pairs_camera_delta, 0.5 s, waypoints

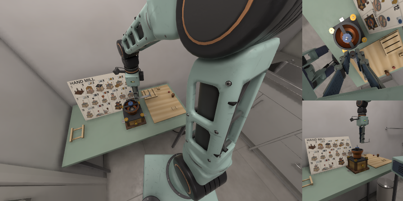R -86 -24 603, 1 64 77, -8 -77 63, 19. Base. Camera 691, 0 -64 -77

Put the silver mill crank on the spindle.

position x=-45 y=+11 z=-5 rotation rx=+0.0 ry=-0.4 rz=+0.3 grip=-19 | base forward=+0 left=+0 turn_left=+0.0
